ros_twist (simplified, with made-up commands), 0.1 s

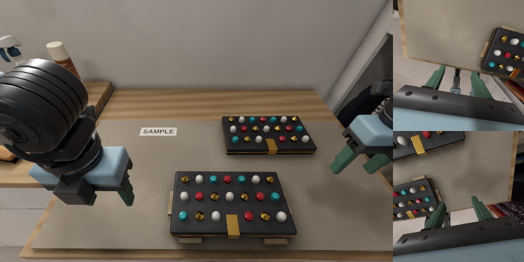R 386 -320 164, 0 0 -100, 1 -100 0, 60. L 324 158 158, -1 0 -100, -1 -100 0, 60. Base. Head 0 46. Camera 184 0 476, 70 0 -72, 0 -100 0

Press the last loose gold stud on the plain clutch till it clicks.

finished: true
